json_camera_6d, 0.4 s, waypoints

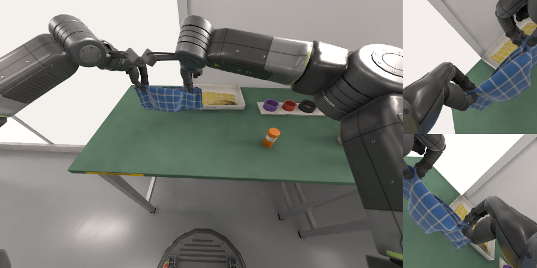R -45 -175 493, 1 49 87, -18 -86 48, 0, tips 16 32 124, 24 49 125, 6 47 125, -10 43 56, -22 42 51. L -210 -181 498, 1 49 87, -26 84 -47, 0, tips 16 -32 124, 24 -45 124, 5 -45 125, -10 -43 56, -22 -42 51. Base. Camera 1270, 0 -65 -76
{"right": {"position": [-0.045, -0.175, 0.493], "rotation": [-0.983, 0.166, -0.080, -0.184, -0.858, 0.480], "gripper": 0.000, "thumb": [0.016, 0.032, 0.124], "index": [0.024, 0.049, 0.125], "middle": [0.006, 0.047, 0.125], "ring": [-0.010, 0.043, 0.056], "little": [-0.022, 0.042, 0.051]}, "left": {"position": [-0.210, -0.181, 0.498], "rotation": [0.964, 0.225, -0.139, -0.264, 0.844, -0.467], "gripper": 0.000, "thumb": [0.016, -0.032, 0.124], "index": [0.024, -0.045, 0.124], "middle": [0.005, -0.045, 0.125], "ring": [-0.010, -0.043, 0.056], "little": [-0.022, -0.042, 0.051]}, "base": [0.000, 0.000, 0.000]}

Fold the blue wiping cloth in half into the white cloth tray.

{"right": {"position": [0.047, -0.214, 0.535], "rotation": [-0.981, 0.185, -0.060, -0.194, -0.919, 0.344], "gripper": 0.000, "thumb": [0.017, 0.046, 0.120], "index": [0.021, 0.043, 0.123], "middle": [0.005, 0.040, 0.122], "ring": [-0.010, 0.043, 0.056], "little": [-0.021, 0.041, 0.051]}, "left": {"position": [-0.118, -0.219, 0.538], "rotation": [0.967, 0.231, -0.104, -0.253, 0.908, -0.334], "gripper": 0.000, "thumb": [0.016, -0.044, 0.120], "index": [0.021, -0.040, 0.122], "middle": [0.005, -0.039, 0.122], "ring": [-0.011, -0.042, 0.056], "little": [-0.021, -0.041, 0.051]}, "base": [0.000, 0.000, 0.000]}
